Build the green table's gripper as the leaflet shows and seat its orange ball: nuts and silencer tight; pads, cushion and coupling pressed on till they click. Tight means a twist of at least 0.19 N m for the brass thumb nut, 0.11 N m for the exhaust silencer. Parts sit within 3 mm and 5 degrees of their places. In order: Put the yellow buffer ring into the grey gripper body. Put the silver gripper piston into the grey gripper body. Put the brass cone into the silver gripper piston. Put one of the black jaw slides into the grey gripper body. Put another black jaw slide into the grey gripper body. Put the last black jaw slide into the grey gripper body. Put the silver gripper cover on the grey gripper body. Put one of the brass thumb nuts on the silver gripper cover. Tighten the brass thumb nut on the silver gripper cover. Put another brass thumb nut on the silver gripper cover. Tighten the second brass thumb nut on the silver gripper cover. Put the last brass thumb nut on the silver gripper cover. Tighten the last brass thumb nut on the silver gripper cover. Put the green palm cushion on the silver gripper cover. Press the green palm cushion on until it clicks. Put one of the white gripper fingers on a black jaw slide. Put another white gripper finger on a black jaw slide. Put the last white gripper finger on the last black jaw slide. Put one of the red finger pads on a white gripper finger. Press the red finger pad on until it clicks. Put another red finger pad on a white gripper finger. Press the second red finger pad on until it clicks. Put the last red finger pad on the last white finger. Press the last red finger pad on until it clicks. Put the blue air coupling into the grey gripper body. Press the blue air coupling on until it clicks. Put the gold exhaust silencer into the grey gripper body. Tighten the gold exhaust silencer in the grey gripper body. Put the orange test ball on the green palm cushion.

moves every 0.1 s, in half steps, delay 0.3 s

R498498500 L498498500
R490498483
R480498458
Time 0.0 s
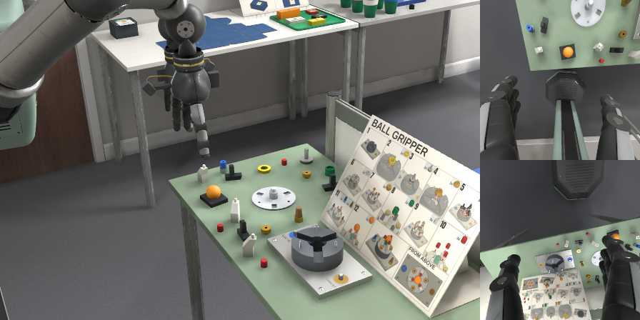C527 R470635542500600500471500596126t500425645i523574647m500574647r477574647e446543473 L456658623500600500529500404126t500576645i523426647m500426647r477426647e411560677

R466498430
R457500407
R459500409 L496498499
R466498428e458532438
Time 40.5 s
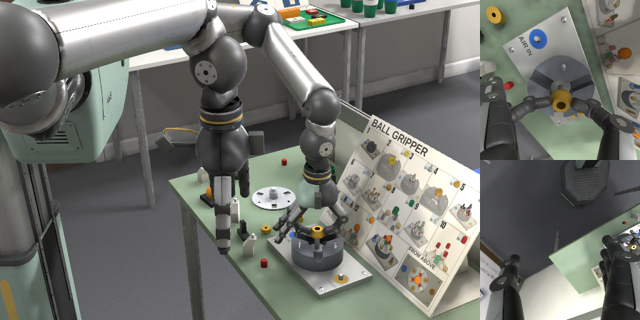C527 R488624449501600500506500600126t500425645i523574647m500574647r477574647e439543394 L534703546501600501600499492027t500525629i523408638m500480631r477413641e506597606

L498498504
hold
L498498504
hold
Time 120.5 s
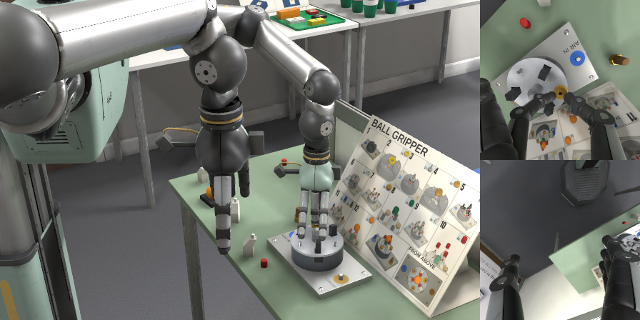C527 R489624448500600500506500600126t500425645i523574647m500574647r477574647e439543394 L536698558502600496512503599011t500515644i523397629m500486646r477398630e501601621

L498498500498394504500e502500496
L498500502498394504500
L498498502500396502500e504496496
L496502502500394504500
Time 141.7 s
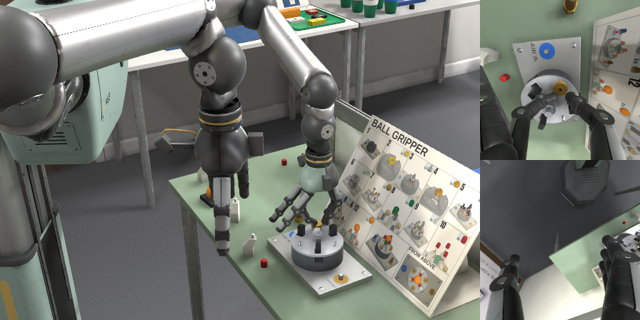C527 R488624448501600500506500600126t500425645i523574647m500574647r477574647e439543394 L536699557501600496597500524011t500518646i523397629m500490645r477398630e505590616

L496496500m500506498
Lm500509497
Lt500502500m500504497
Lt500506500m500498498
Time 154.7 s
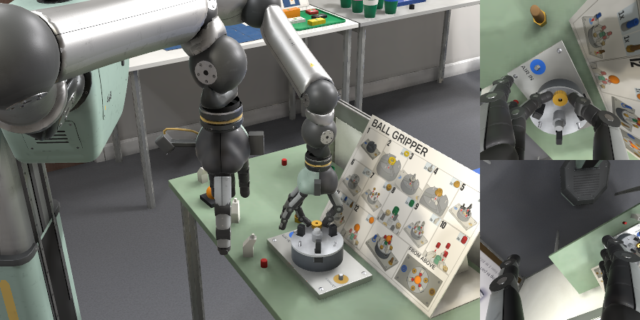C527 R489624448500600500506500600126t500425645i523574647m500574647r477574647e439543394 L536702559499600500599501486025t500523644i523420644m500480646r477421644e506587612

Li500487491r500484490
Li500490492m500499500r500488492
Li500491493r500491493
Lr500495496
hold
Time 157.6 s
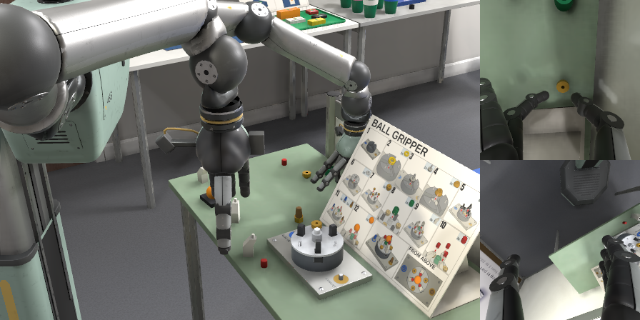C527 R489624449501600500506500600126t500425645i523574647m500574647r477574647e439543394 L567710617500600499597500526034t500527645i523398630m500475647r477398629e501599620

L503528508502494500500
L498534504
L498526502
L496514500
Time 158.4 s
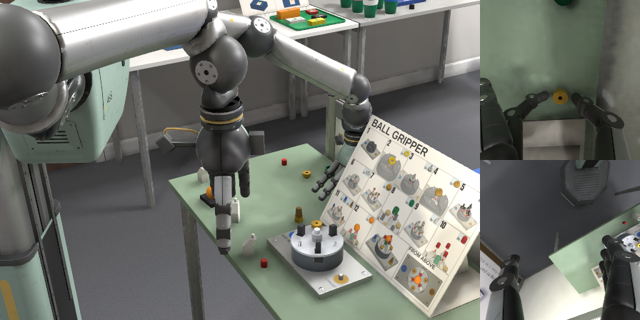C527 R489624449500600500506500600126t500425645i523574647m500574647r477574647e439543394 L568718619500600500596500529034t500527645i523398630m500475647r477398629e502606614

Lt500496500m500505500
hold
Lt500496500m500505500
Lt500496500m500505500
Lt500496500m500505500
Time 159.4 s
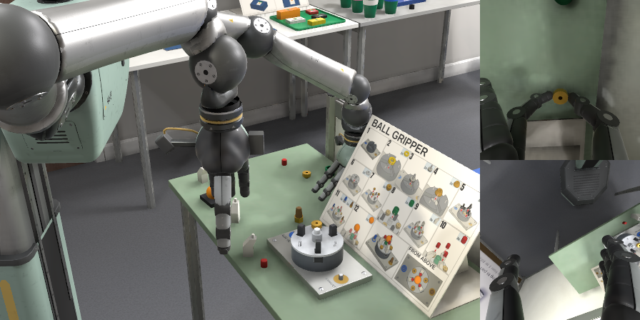C527 R489624449501600500506500600126t500425645i523574647m500574647r477574647e439543394 L568718619500600500596500529022t500521645i523398630m500481647r477398629e502606613

Lt500491497i500507506m500513495r500506505
Li500506505r500506505
Li500507504r500507505
Lr500507504
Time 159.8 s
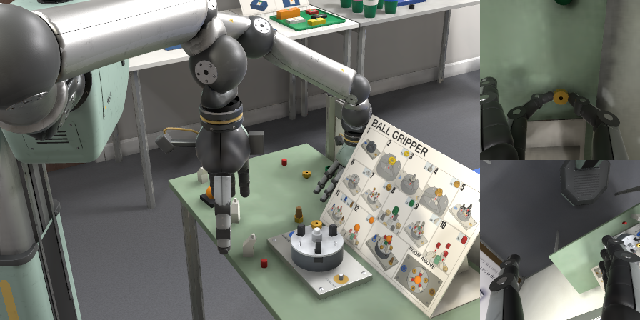C527 R489624449500600500506500600126t500425645i523574647m500574647r477574647e439543394 L568718619500600500596500529020t500521644i523405635m500483646r477403634e502606613

hold
Li500498499r500505503
Lr500507504
L496496500
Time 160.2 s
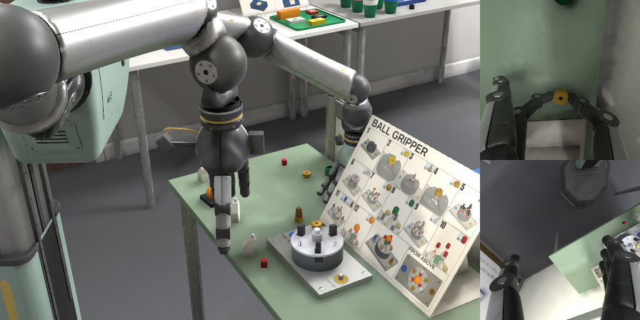C527 R489624449500600500506500600126t500425645i523574647m500574647r477574647e439543394 L568718619500600500596500529020t500521644i523415642m500483646r477412640e502606613

hold
hold
hold
L496470500
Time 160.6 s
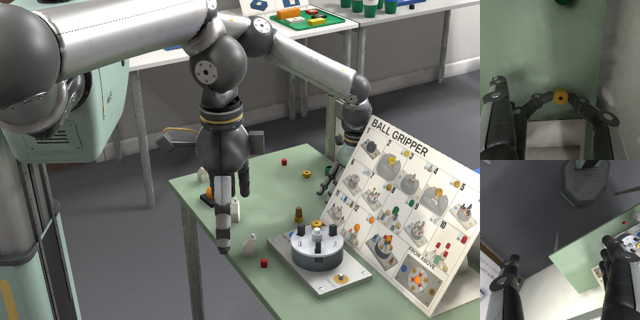C527 R489624449501600500506500600126t500425645i523574647m500574647r477574647e439543394 L568718619500600500596500528020t500521644i523412641m500483646r477419644e502606614

L490444499500498500500
L462434498500494500500
L431440495500490502500
L407456492500488500500
L388480488500484500500
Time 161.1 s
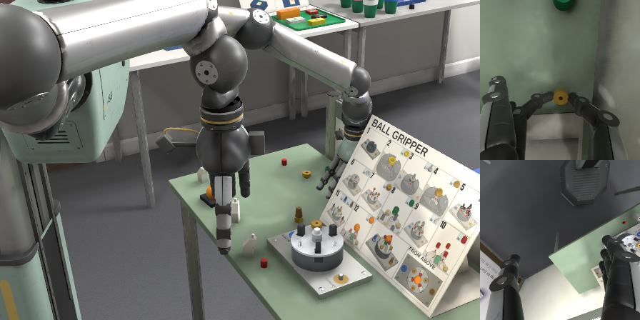C527 R489624449500600500506500600126t500425645i523574647m500574647r477574647e439543394 L567712619501600500596499529020t500521644i523412640m500483646r477419644e501600619

L378494485498480500500
L379496477498478502500
L402492450498478502500
L433486417500476502500
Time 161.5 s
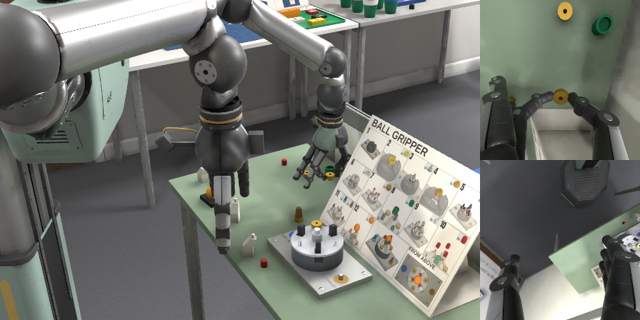C527 R488624449500600500506500600126t500425645i523574647m500574647r477574647e439543394 L548703617501600501592499538020t500521644i523412640m500483646r477419644e490591641

L476482394500476500500
L512478386500476500500e559502437
L527476380500474502500e571494418
L533476382500474502500e569496410
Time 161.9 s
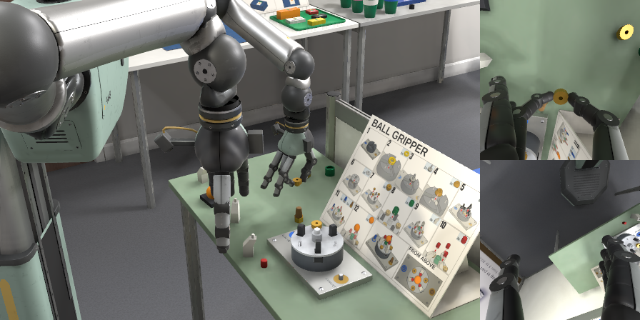C527 R488623449501600500506500600126t500425645i523574647m500574647r477574647e439543394 L527701606501600501584499554020t500521644i523412640m500483646r477419644e481592650

L532478386500476500500e558504409
L532476384498478500500e552502406
L530476384498480500500
L530478386500482498500
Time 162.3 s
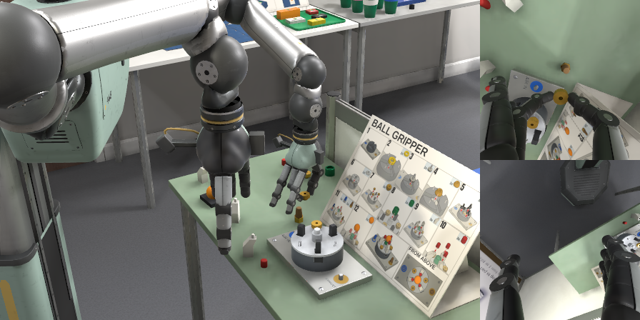C527 R489624448500600500506500600126t500425645i523574647m500574647r477574647e439543394 L532697580500600501572499569020t500521644i523412640m500483646r477419644e495591634

L528488392500486498500
L528500402500490498500
L515520438
L503536475500498500500
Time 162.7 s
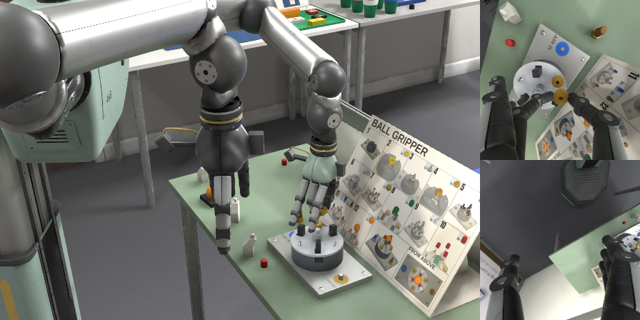C527 R489624449501600500506500600126t500425645i523574647m500574647r477574647e439543394 L539692555500600500560500580020t500521644i523412640m500483646r477419644e505592613

L500530500
L498510504
hold
hold
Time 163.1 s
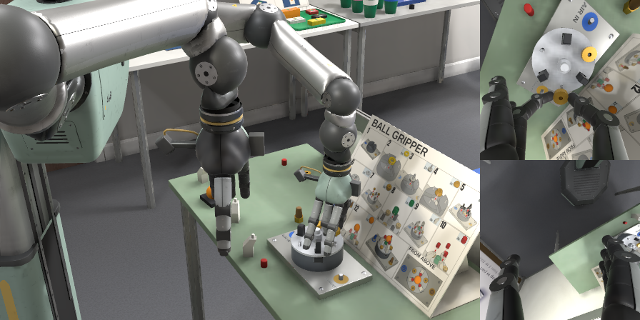C527 R489624448500600500506500600126t500425645i523574647m500574647r477574647e439543394 L543696539500600501556499583020t500521644i523412640m500483646r477419644e508596597

Lm500512496r500501500
hold
Lr500502500
hold
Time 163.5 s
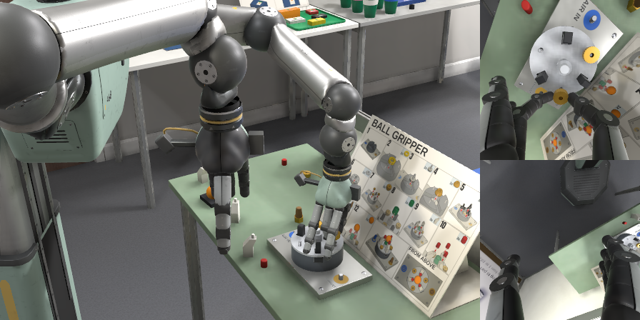C527 R489624448501600500506500600126t500425645i523574647m500574647r477574647e439543394 L543698540500600500556500583020t500521644i523412640m500483646r477419644e508597597

L498498504
L500500504
L500500504
hold
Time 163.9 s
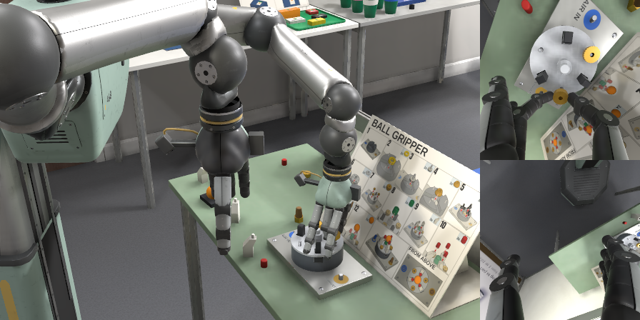C527 R489624448501600500506500600126t500425645i523574647m500574647r477574647e439543394 L543698540500600500556500583020t500520644i523412640m500483646r477422645e508597597

hold
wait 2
L500500502500500502500
L500504502
L498506500
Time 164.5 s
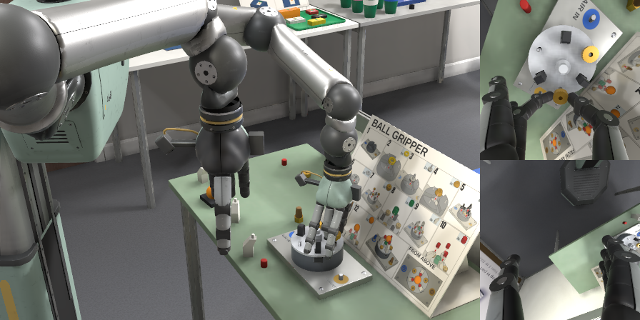C527 R489624448500600500506500600126t500425645i523574647m500574647r477574647e439543394 L544698540500600500556500583020t500520644i523412640m500483646r477422644e508597597

L498504500
L498502502
L496502502
L496502502
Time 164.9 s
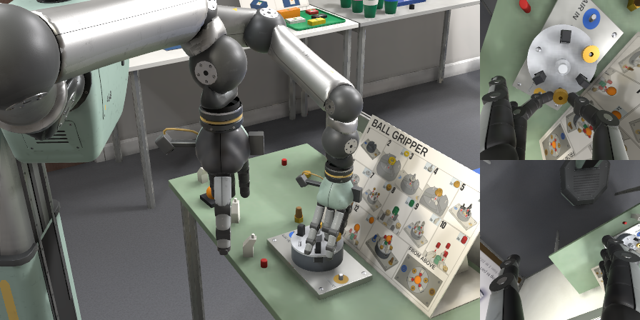C527 R489624448501600500506500600126t500425645i523574647m500574647r477574647e439543394 L544699540499600501556500583020t500520644i523412640m500483646r477422644e508597596

L498504502
L498506502
L498506502
L498504502
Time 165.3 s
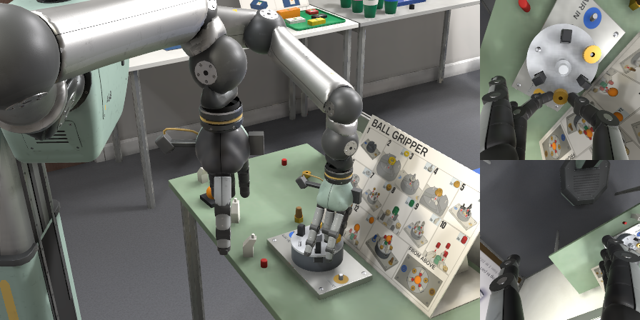C527 R489624448501600500506500600126t500425645i523574647m500574647r477574647e439543394 L544700540499600501556500583020t500520644i523412640m500483646r477422644e508598596

L496504502
L496504502
hold
L498498502
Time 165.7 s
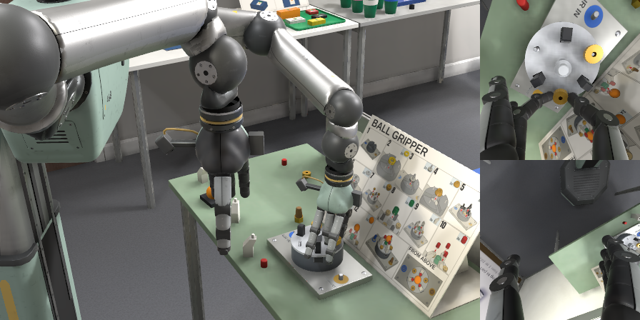C527 R489624448501600500506500600126t500425645i523574647m500574647r477574647e439543394 L544701540499600501556500583020t500520644i523412640m500483646r477422644e508599596

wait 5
Lt500495499m500507498
Lt500499500m500501500
Lt500501500m500499500
hold
Lt500501500m500499500
Lt500501500
Lt500503500i500499499m500498500r500498499
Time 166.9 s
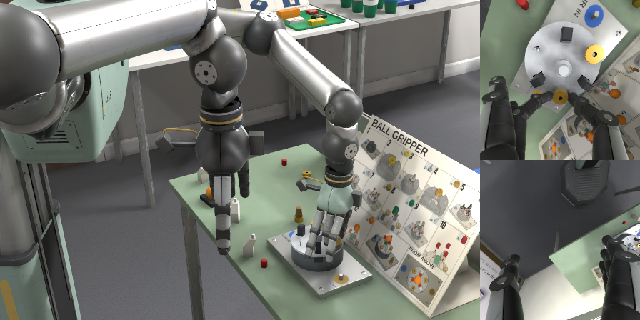C527 R489624448501600500506500600126t500425645i523574647m500574647r477574647e439543394 L544702540499600501556500583023t500522645i523412640m500481647r477422644e508599596

hold
Lt500501500i500497498m500498500r500496498
Li500491494m500498500r500489494
L498490502i500492495r500483490
L500474502500500504500i500490492r500485491
L500470502502484504500i500492493r500491494
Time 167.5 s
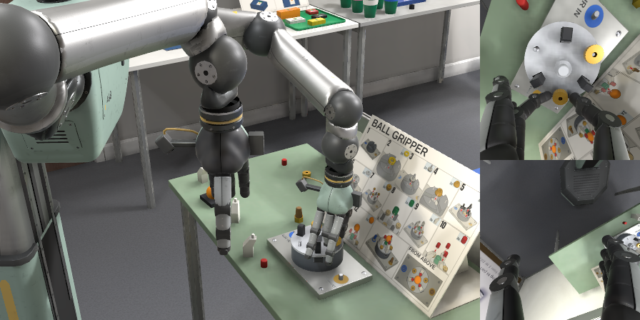C527 R489624448500600500506500600126t500425645i523574647m500574647r477574647e439543394 L544702540499600501556500583028t500524645i523413642m500479647r477420643e508599596

L500484500504450502500i500493494r500493494e502490486
L498496502504424500500i500495496r500495496e501500490
L498498502504414498500r500496497e498504498
L496500502502414498500e502502496
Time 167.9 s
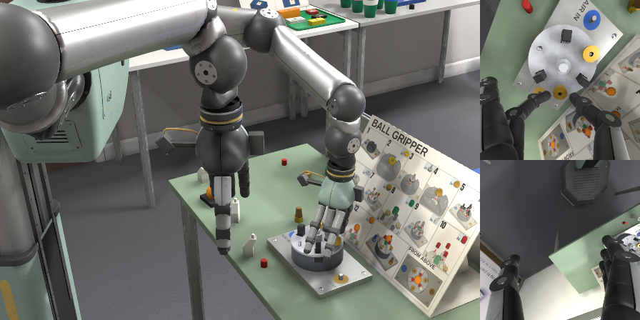C527 R489624448501600500506500600126t500425645i523574647m500574647r477574647e439543394 L544698540497600501552500585029t500524645i523403633m500478647r477403634e508597595

L498498502502416498500e502498496
L498496502504414498500e500496496
L498498502504414498500
L498498500502432498500e500504496
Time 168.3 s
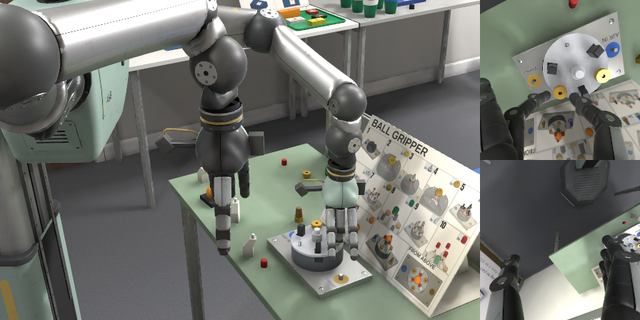C527 R489624448500600500506500600126t500425645i523574647m500574647r477574647e439543394 L544698540497600502493498600029t500524645i523397629m500478647r477397629e508597595

L496500502500464498500
L498498502500490500500
hold
hold
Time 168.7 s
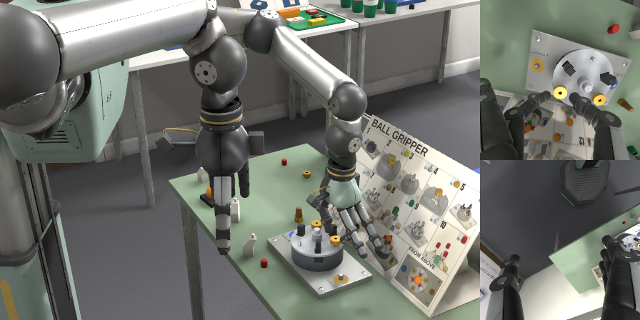C527 R489624448501600500506500600126t500425645i523574647m500574647r477574647e439543394 L544697540497600502438496578029t500524645i523397629m500478647r477398629e508597594

L498498502t500497500m500504500
Lt500495500m500506500
hold
Lt500495500m500506500
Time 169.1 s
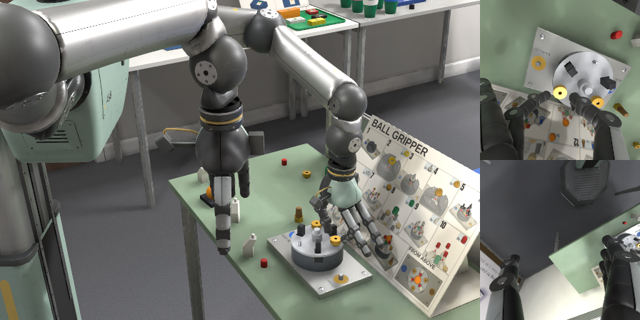C527 R489624448500600500506500600126t500425645i523574647m500574647r477574647e439543394 L544697540497600502434496575029t500524645i523397629m500478647r477398629e508597594

Lt500495500m500504500
Lt500494498i500501501m500510496
Lt500499500i500500499m500501500
Lt500499501
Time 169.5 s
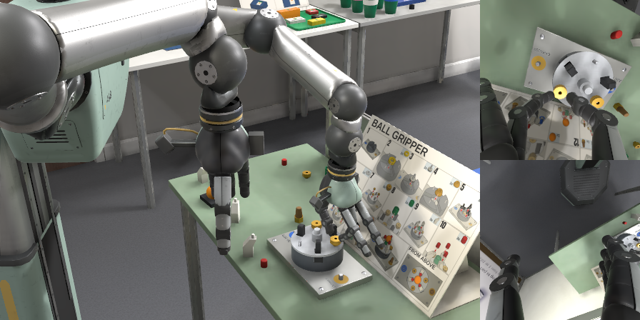C527 R489624448501600500506500600126t500425645i523574647m500574647r477574647e439543394 L544697540497600502434496575017t500519645i523397629m500484647r477398629e508597594

Lt500500501
L498500502i500498498
L498508502500502498500i500498498
L498520502
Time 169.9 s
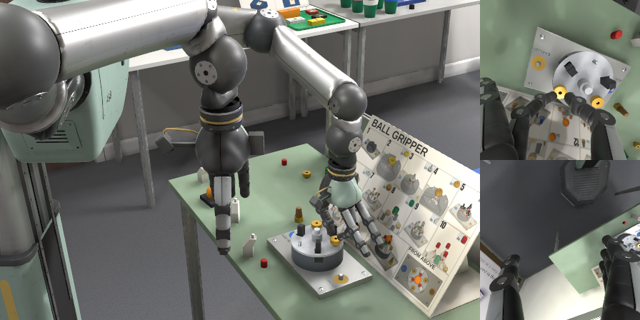C527 R489624448501600500506500600126t500425645i523574647m500574647r477574647e439543394 L544697540497600502434496575011t500516645i523401632m500487646r477398629e508597594

L498520502500522500500
L494518505498568502500i500498498
L494518505496602504500i500495496m500497501e505484487
L497518506496612504500m500497502e505478487
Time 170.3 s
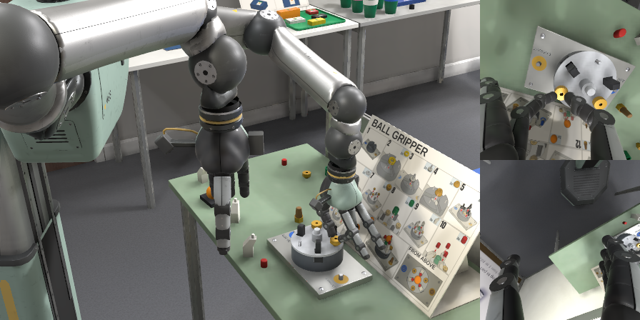C527 R488624448501600500506500600126t500425645i523574647m500574647r477574647e439543394 L545699540498600502436497577010t500516645i523402633m500488645r477398629e508598594

L497518506496616504500e504480483
L497518506496614502500t500496499i500498498m500505499r500501501e504480483
L499518506496616502500t500491497i500502502m500514495r500504503
L498518504496616504500t500486494i500506505m500521490r500507506
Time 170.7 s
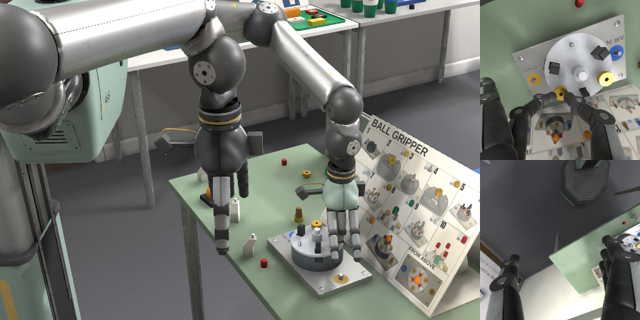C527 R488624448501600500506500600126t500425645i523574647m500574647r477574647e440543394 L544699540497600502506498600010t500515644i523400631m500487645r477398629e509593592

L498518504496614504500t500485494i500507505m500524489r500506505
L498518504496614502500i500507505m500525488r500506505
L498518504496614502500t500486494i500507505m500527487r500506505e503476472
L499518506496612504500i500507504r500506504e500490478
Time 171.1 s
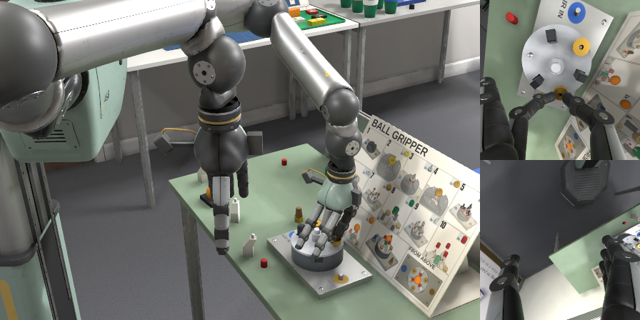C527 R488624448501600500506500600126t500425645i523574647m500574647r477574647e440543394 L544699540497600502580501560008t500512643i523403634m500486645r477402633e510587589

L498518504496610504500i500507504m500526487e501506488
L498518504496610502500t500487495i500505503m500526488r500504502e501510494
L499518506496610502500t500488495i500506503m500526488r500505503e502514496
L499518506496612504500r500505503e499514492
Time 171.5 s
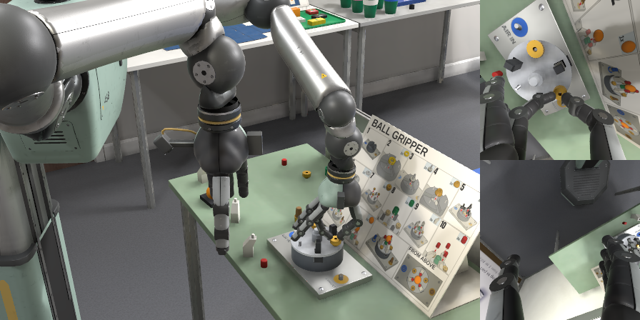C527 R488624448501600500506500600126t500425645i523574647m500574647r477574647e440543394 L544699540497600502598504479008t500511643i523413640m500486645r477410639e510581585

L499518506496614502500t500489495m500525489r500505503e502514496
L500518504496616502500i500504501m500524489e500518496
L500518504496616502500i500503501e502516496
L500518504494616503500t500490496m500523490e500512498
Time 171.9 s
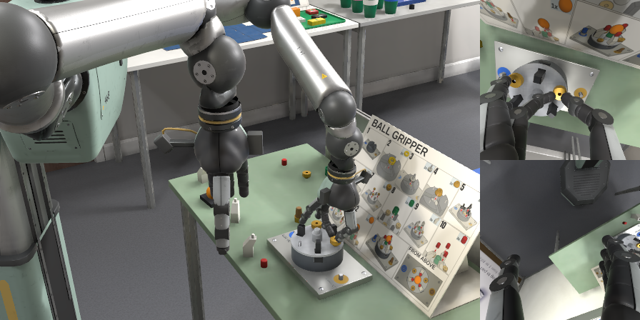C527 R488624448501600500506500600126t500425645i523574647m500574647r477574647e440543394 L544699540496600502549504413008t500511643i523419644m500485645r477415642e510581585

L500518504494614503500t500489495m500524489e499504494
Re500500498 L500518502494614503500e500494480
L500514502496602502500t500487494m500525488r500501500e500486478
L500500500498558502500t500485493m500527487
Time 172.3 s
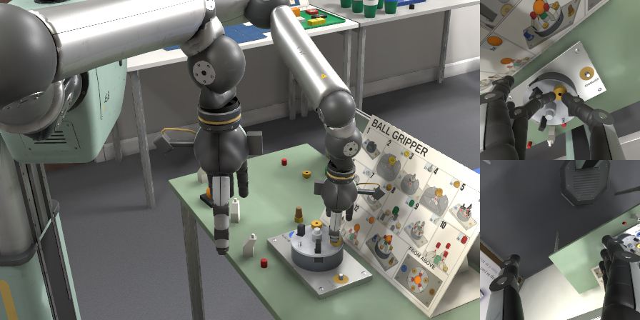C527 R488624448501600500506500600126t500425645i523574647m500574647r477574647e440543394 L544699540497600503465501406008t500511643i523422645m500486645r477417643e510581585

L500488500r500501500
L498488498t500485493m500525487r500503501
L498488498t500486494m500522489
Lt500490495i500501501m500517492r500503501
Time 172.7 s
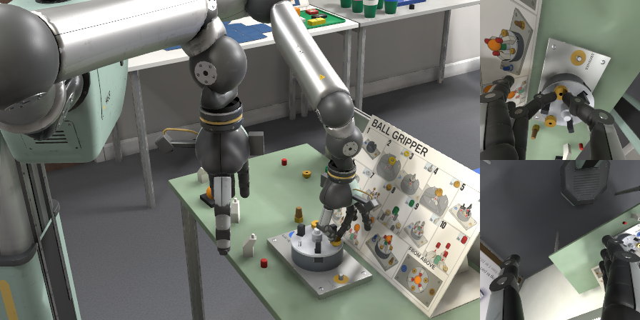C527 R489624448500600500506500600126t500425645i523574647m500574647r477574647e440543394 L544699541496600503420499440007t500513643i523422645m500488645r477419644e510577582

Lt500493497m500512495
Lt500497499m500507497
L496498502t500507503i500475484m500491504r500480488
L496500502498488498500r500475484
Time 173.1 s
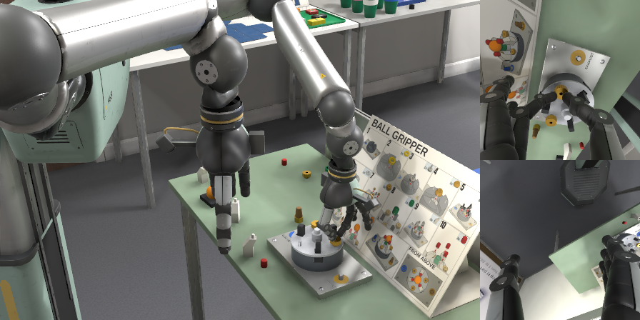C527 R489624448501600500506500600126t500425645i523574647m500574647r477574647e439543394 L545698540497600503420499440000t500509642i523422645m500494643r477422645e510576583

L496500502500474498500i500482487r500482488
L496500504500480500500i500493494m500497501r500491493
Lr500496497
L498498500
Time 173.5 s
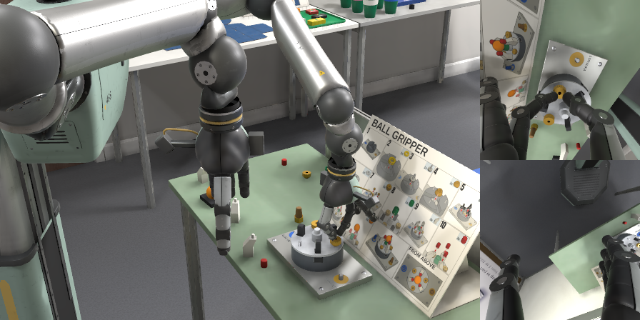C527 R489624448500600500506500600126t500425645i523574647m500574647r477574647e439543394 L544697540497600502424499436008t500514644i523401633m500488646r477403634e510575583

L498498502500494500500
L498500502502458500500e504532516
L498502502504416498500
L498502504504396498500
